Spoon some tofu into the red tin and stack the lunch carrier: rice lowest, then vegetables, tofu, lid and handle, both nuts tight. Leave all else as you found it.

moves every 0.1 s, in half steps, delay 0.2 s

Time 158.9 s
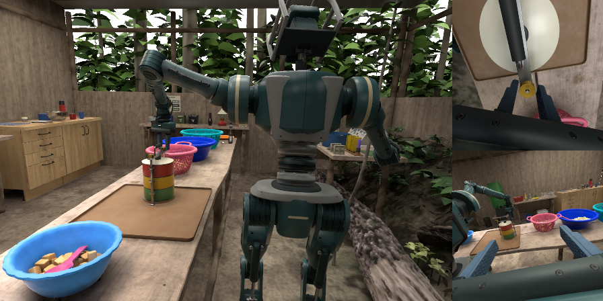C512 R613514571401508513512492599110e666562510 L422568549498600501408498538032e433480482

L497500500499614502500
L499500502499616502500
L499500502499616502500e495514493
L499500502499616502500
L497500500500616500500
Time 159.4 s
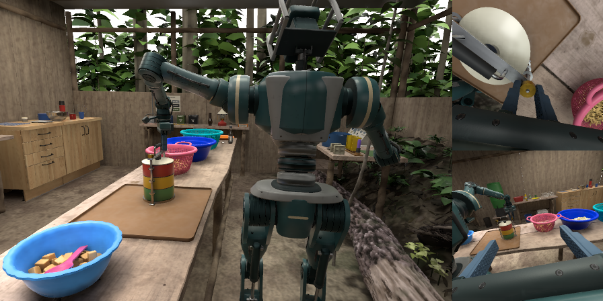C512 R613514571401508513512492599110e666562510 L422568549498600501471499596026e432483481

L499500502500616500500
L499500502500616503500e498512493
L499500502500616503500
L499500502499616502500
L499500502499614502500
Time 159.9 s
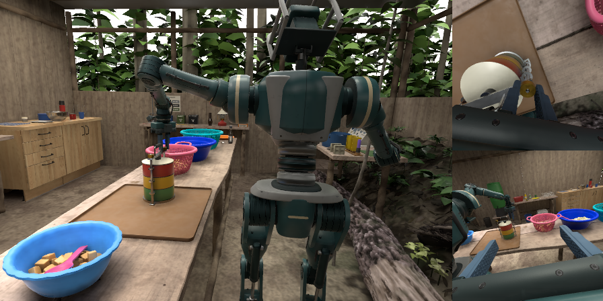C512 R613514571401508513512492599110e666562510 L422568549498600501573500569026e431486479

L499498502499616502500
L499498502499616502500e497512497
L499498502500616503500
L499498502502616501500
L499500502500610500500
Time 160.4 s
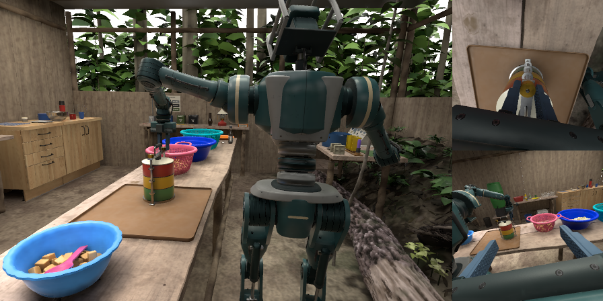C512 R613514571401508513512492599110e666562510 L422568549499600500594502467026e431488478

L500500500500480500500
hold
hold
hold
hold
